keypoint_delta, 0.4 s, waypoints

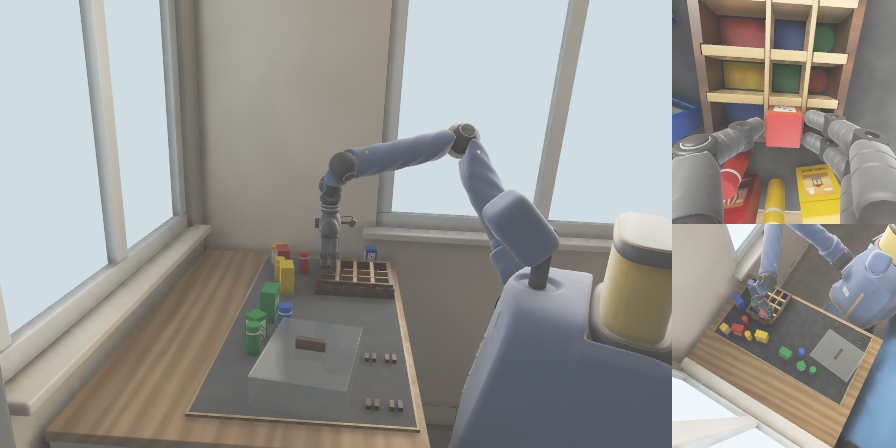R 4 585 1439, 2 100 0, -4 0 -100, 48, tips 0 -36 176, 15 35 178, -15 35 178. Base. Camera 672, 1 30 95, 100 -4 0

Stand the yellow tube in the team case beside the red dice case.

R483468503510500491491499504t500502500i500497500m500498500 B500500500
